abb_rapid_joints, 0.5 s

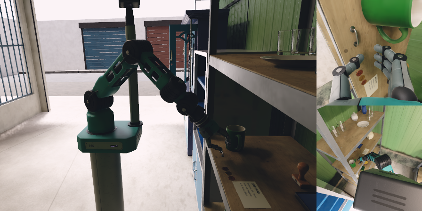R joints -55 45 92 -21 8 -24, 307 593 55, 1 64 -77, 2 77 64, 19, tips 0 -18 122, 19 16 123, 0 16 123, -19 16 123. Camera 1144 401 458, -96 -7 -27, -7 100 -2
MoveAbsJ [-54.7,45.5,92.0,-21.3,7.6,-24.3], vmax, fine, tool0;
g_MoveTo 19.1;
Set_thumb [0.0,-17.9,121.8];
Set_index [19.3,16.0,123.1];
Set_middle [0.0,16.0,123.1];
Set_ring [-19.3,16.0,123.1];

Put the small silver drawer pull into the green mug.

MoveAbsJ [-56.7,44.3,96.6,-19.3,5.2,-23.7], vmax, fine, tool0;
g_MoveTo 19.3;
Set_thumb [0.0,-17.3,121.0];
Set_index [19.3,16.0,122.8];
Set_middle [0.0,16.0,122.8];
Set_ring [-19.3,16.0,122.8];
